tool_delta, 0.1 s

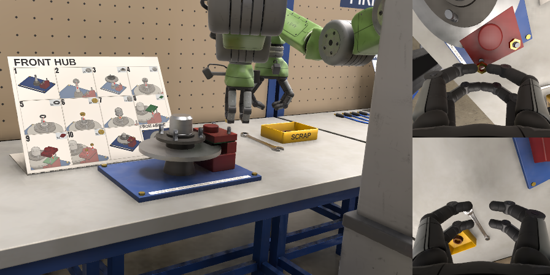R 187 224 1287, 1 100 0, -100 1 -5, 26, tips 19 -21 131, 18 21 130, -18 21 130, -18 -21 130. L 86 234 1117, 0 100 0, -4 0 100, 12, tips 19 15 130, 18 -14 130, -18 -6 130, -18 6 130. Base. Camera 364, 1 24 97, 100 -5 0

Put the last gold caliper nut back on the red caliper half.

R500500500500500500499t500500500i500500500m500501500r500500500 L500500504500500500488t500495497i500508496m500506496r500494496 B500500500
